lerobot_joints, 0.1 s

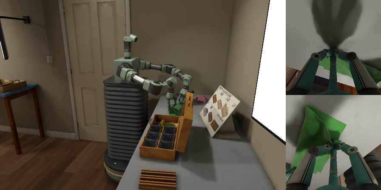R joints 74 34 -87 110 -139 109 39, 450 -135 45, 0 0 -100, -100 -3 0, 2, tips 0 -8 146, 9 5 147, -6 4 147. L joints 82 15 -98 67 -117 100 -10, 548 82 26, -17 0 -99, 85 -51 -15, 0, tips 0 4 146, 3 -5 147, -10 -7 145. Torso joints 377. Base. Camera 572 -1774 670, -21 93 -29, 98 22 -1
{"right_j1.pos": 74.0, "right_j2.pos": 34.0, "right_j3.pos": -86.6, "right_j4.pos": 109.9, "right_j5.pos": -139.4, "right_j6.pos": 108.6, "right_j7.pos": 39.3, "right_grip.pos": 1, "right_thumb_x.pos": 0.0, "right_thumb_y.pos": -8.5, "right_thumb_z.pos": 146.1, "right_index_x.pos": 8.8, "right_index_y.pos": 5.4, "right_index_z.pos": 146.9, "right_middle_x.pos": -6.4, "right_middle_y.pos": 4.3, "right_middle_z.pos": 147.2, "left_j1.pos": 81.6, "left_j2.pos": 14.8, "left_j3.pos": -98.0, "left_j4.pos": 67.1, "left_j5.pos": -117.0, "left_j6.pos": 100.3, "left_j7.pos": -9.5, "left_grip.pos": 0, "left_thumb_x.pos": 0.0, "left_thumb_y.pos": 4.2, "left_thumb_z.pos": 146.0, "left_index_x.pos": 3.4, "left_index_y.pos": -4.7, "left_index_z.pos": 146.7, "left_middle_x.pos": -10.4, "left_middle_y.pos": -7.0, "left_middle_z.pos": 145.5, "t1.pos": 377.0, "forward.pos": 0.0, "left.pos": 0.0, "turn_left.pos": 0.0}

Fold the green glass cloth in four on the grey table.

{"right_j1.pos": 77.1, "right_j2.pos": 33.0, "right_j3.pos": -86.3, "right_j4.pos": 106.3, "right_j5.pos": -136.7, "right_j6.pos": 109.2, "right_j7.pos": 34.4, "right_grip.pos": 26, "right_thumb_x.pos": 0.0, "right_thumb_y.pos": 18.5, "right_thumb_z.pos": 127.8, "right_index_x.pos": -25.5, "right_index_y.pos": -14.8, "right_index_z.pos": 115.4, "right_middle_x.pos": 27.0, "right_middle_y.pos": -15.2, "right_middle_z.pos": 114.7, "left_j1.pos": 81.6, "left_j2.pos": 14.8, "left_j3.pos": -98.0, "left_j4.pos": 67.0, "left_j5.pos": -117.0, "left_j6.pos": 100.3, "left_j7.pos": -9.6, "left_grip.pos": 27, "left_thumb_x.pos": 0.0, "left_thumb_y.pos": -22.6, "left_thumb_z.pos": 126.5, "left_index_x.pos": -27.6, "left_index_y.pos": 16.0, "left_index_z.pos": 115.3, "left_middle_x.pos": 21.2, "left_middle_y.pos": 12.1, "left_middle_z.pos": 118.6, "t1.pos": 377.0, "forward.pos": -0.1, "left.pos": 0.0, "turn_left.pos": 0.0}
